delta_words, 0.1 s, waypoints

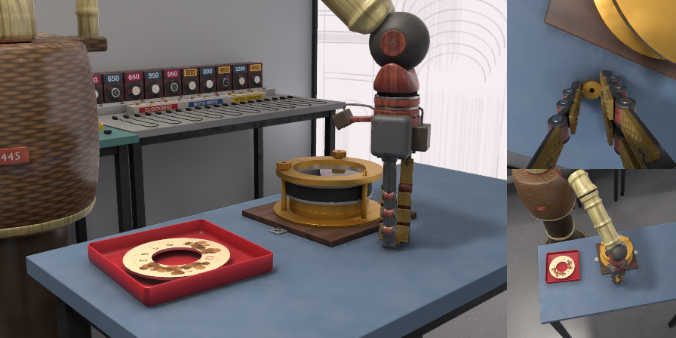R 203 312 899, 0 100 0, 41 0 91, 22. Camera 334, 0 23 97, 100 1 0

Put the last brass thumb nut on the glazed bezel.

R up 8 near 1 cw 1 close 8
